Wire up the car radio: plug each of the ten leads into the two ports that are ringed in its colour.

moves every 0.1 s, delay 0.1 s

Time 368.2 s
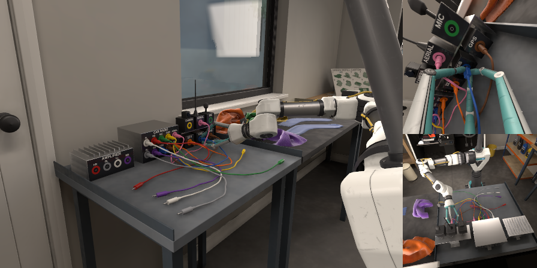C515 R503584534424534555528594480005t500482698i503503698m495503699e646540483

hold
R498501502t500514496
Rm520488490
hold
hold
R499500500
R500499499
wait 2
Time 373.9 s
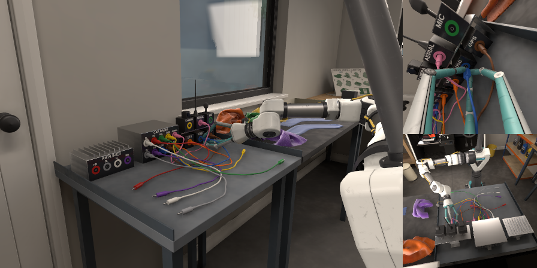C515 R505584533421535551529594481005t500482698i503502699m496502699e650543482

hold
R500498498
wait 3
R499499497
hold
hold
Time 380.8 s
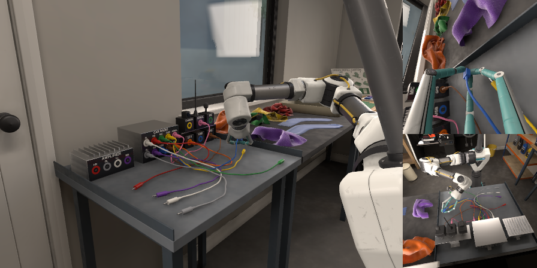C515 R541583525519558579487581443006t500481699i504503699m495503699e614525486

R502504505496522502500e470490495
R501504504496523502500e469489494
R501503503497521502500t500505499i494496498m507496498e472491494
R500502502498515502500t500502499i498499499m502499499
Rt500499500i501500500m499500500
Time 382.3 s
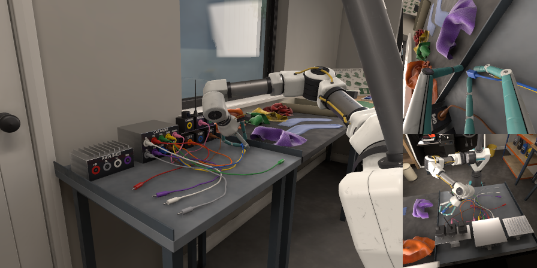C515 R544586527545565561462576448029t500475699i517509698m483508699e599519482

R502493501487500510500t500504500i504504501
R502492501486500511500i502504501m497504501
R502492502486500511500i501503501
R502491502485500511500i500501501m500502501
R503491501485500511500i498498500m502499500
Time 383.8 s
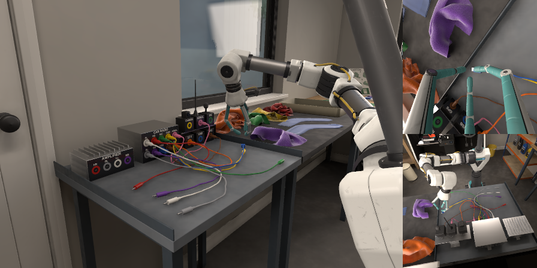C515 R544572527525591534447542427023t500482699i516509699m485509699e612518483

R500497487505486497500t500499500
R501498481507480496500
R501502478507478496500
R501507479507478497500
R501510480507478498500
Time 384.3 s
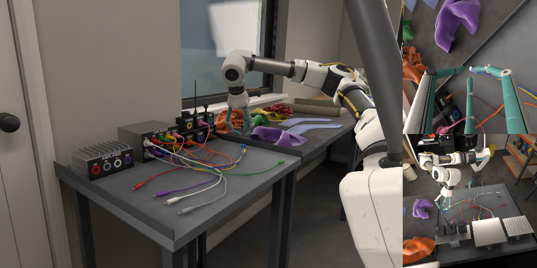C515 R543572522521587544464549421026t500480700i517510700m483510700e617518483

R501511482507478498500
R502511485507480498500
R501508490505486499500
hold
hold
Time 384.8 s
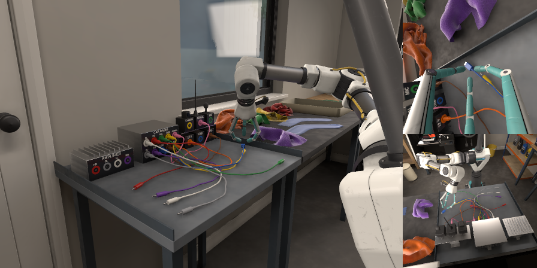C515 R543577517507581558491559419026t500480700i517510700m483510700e627521483

hold
R501501509500502500500
R501505518500504500500e499502501
R502510522500505500500
R501513519500505500500
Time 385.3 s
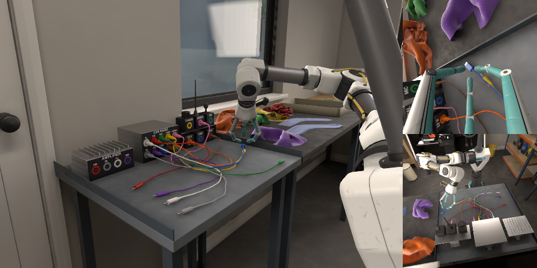C515 R543578519507581558490559419026t500480700i517510700m483510700e627522483

R501514511500504500500
R500515504
R500513500
R500511498
R500508498
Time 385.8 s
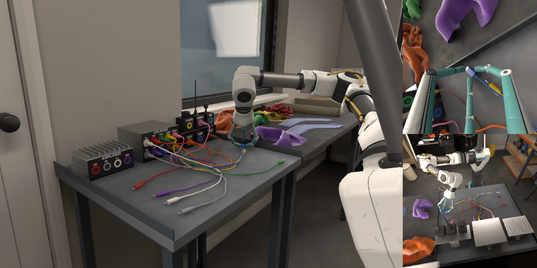C515 R544584524510581557486558420026t500480700i517510700m483510700e625523484

R500505498m499501500
hold
Ri500504501m499504501
R501503501t500505500i496501501m504501501
hold
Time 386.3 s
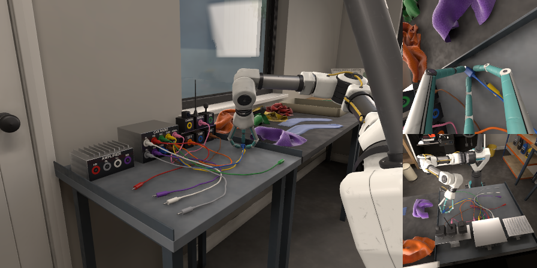C515 R543586524510581558486558420024t500480700i517506699m484506699e625524484

Rt500505500i495501501m504501501
Rt500501500i500504501m500504501
Rt500503499i496502500m503501500
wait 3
R500482502499503500500m503502500
R501464505499506500500
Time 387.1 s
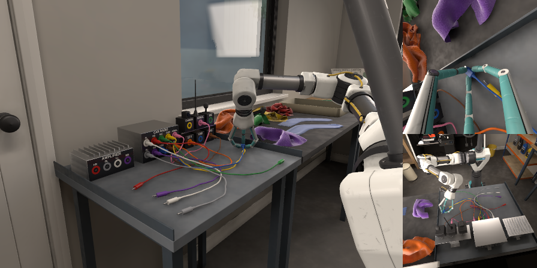C515 R544586524510581557486558420016t500486699i514504699m487504699e626524484

R502457515498511501500
R505468522497514501500e485487497
R506494524497514501500e486498501
R505513519498511500500e491506503
R504516510499506500500e494509504
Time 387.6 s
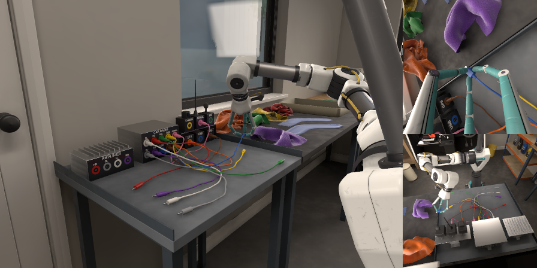C515 R546577533519584551471554421016t500487699i514507700m487506699e621521483

hold
hold
hold
hold
R499503497506500498500i498500499m502500499
R498506494511500496500i499500500m501500500
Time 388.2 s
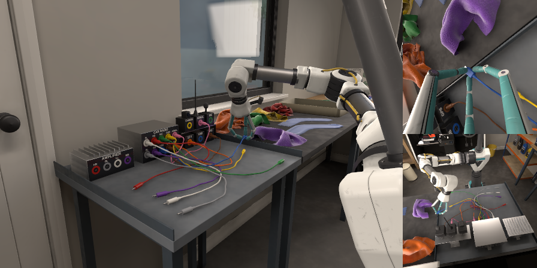C515 R546579534521584550469554422016t500487699i514507700m487506699e620521484

R497508492515500494500t500499500i501500500m499500500
R497510492516500494500t500499500i501501500m499501500
R497510493516500493500t500499500i502502500m498502500
R498509494515500494500t500499500i503504501m497502500
R499506496510500496500t500500499i503503500m497502500
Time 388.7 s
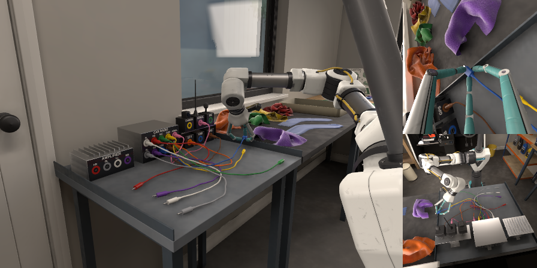C515 R546581532527568568474573436022t500481699i516507699m485507699e614520484

Rt500501499
hold
Rt500499500i497499500m503500500
Ri495498500m505499500
hold
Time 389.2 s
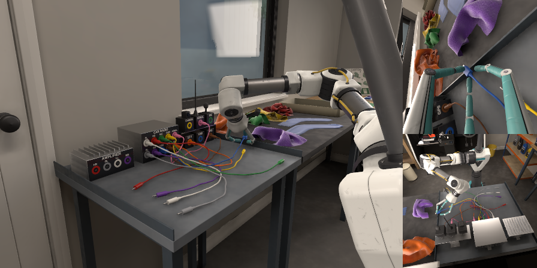C515 R546582532529563572476578442026t500478699i517509699m484509699e613520484

Rt500499500i495498500m504498500
Ri496498500m504497500
Ri496498500m504497500
Ri496498500m504497500
Rt500499500i496498500m504498500
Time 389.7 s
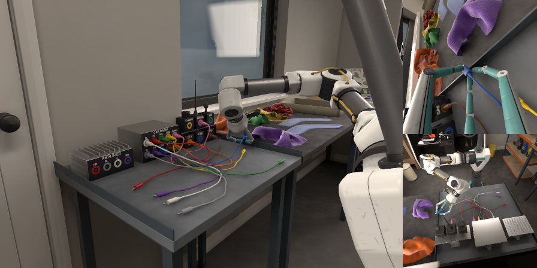C515 R546582532529563572476577441018t500476699i510506699m491505699e613520484

Ri496497500m504498500
Ri496497500m504498500
Ri496497500m504498500
Rt500503499i496498498m503498498
R500499499501500499500t500506499i493497497m506497497
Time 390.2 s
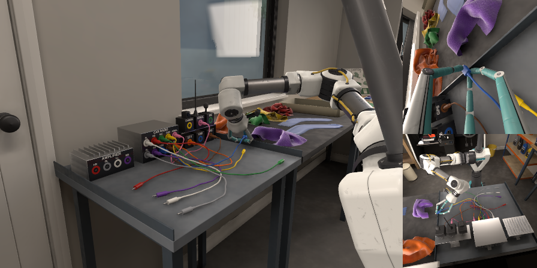C515 R546582532529563572476577441012t500474699i506503700m495502700e613520484

R500500499504500498500
R500501498507500497500t500506499i493497497m507497497
R500502498510500496500
R500503498510500496500
R500502498510500496500e485498499
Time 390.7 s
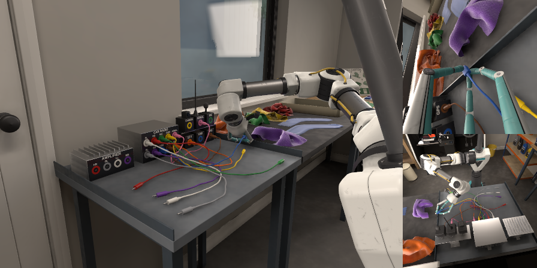C515 R546582532531558576479582447009t500477699i505502699m495501699e611520484

R500501499509500496500
R500500498508500497500
R500500499506500497500
R500497498505500498500t500503499i495498498m505498498
R500494498505500498500m505498499
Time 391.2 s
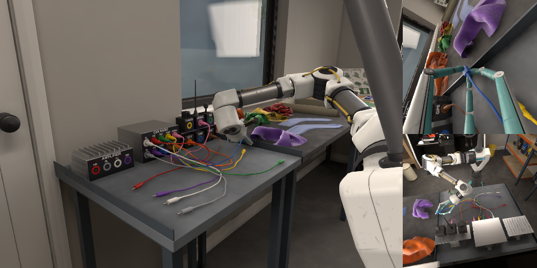C515 R546583533533545583483589458009t500477699i504502699m495501699e605519483

hold
hold
Rt500502500
R500498499
hold
